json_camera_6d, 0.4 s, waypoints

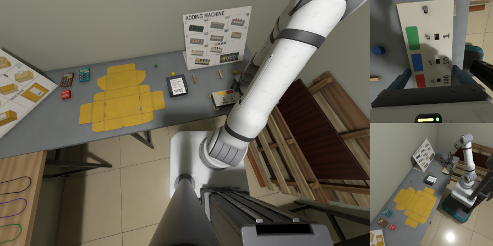R 320 -177 773, -1 37 93, 22 91 -36, 109. Base. Camera 696, 0 -36 -93
{"arm": {"position": [0.320, -0.177, 0.773], "rotation": [0.976, -0.199, 0.087, 0.217, 0.908, -0.359], "gripper": 0.109}, "base": [0.000, 0.000, 0.000]}

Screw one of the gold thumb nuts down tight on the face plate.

{"arm": {"position": [0.320, -0.181, 0.763], "rotation": [0.976, -0.200, 0.087, 0.218, 0.908, -0.358], "gripper": 0.108}, "base": [0.000, 0.000, 0.000]}
